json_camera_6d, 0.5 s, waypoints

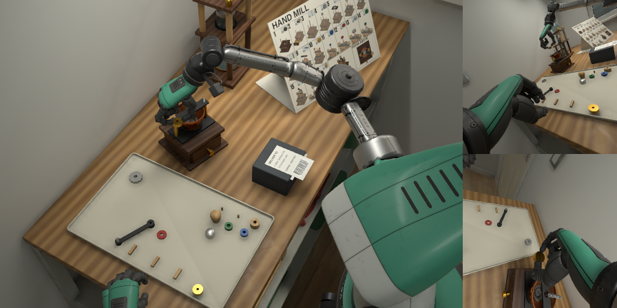R -139 -81 1286, 1 63 78, -95 24 -19, 12, tips 18 28 107, 18 64 108, 6 45 63, -10 43 56, -22 42 51. L -194 297 1091, 14 10 99, 21 97 -13, 16, tips 15 -32 124, 21 -62 125, 4 -62 125, -13 -63 122, -28 -65 109. Base. Camera 2004, -1 -63 -78
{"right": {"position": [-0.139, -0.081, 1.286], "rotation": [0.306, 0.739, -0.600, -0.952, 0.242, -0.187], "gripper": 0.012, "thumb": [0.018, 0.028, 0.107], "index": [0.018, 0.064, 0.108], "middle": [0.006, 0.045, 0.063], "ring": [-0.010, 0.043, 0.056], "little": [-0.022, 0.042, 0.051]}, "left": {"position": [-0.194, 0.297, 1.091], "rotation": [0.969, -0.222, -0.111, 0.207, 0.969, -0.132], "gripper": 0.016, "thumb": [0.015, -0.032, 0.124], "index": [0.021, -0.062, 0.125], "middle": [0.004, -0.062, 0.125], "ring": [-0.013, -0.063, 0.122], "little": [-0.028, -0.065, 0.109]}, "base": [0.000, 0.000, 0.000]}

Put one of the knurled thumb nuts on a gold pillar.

{"right": {"position": [-0.157, -0.119, 1.338], "rotation": [0.297, 0.742, -0.601, -0.955, 0.235, -0.181], "gripper": 0.000, "thumb": [0.017, 0.032, 0.104], "index": [0.019, 0.058, 0.106], "middle": [0.006, 0.045, 0.063], "ring": [-0.010, 0.043, 0.056], "little": [-0.022, 0.042, 0.051]}, "left": {"position": [-0.194, 0.297, 1.091], "rotation": [0.969, -0.222, -0.112, 0.207, 0.969, -0.132], "gripper": 0.016, "thumb": [0.015, -0.031, 0.124], "index": [0.021, -0.062, 0.125], "middle": [0.004, -0.063, 0.125], "ring": [-0.013, -0.063, 0.122], "little": [-0.028, -0.064, 0.109]}, "base": [0.000, 0.000, 0.000]}
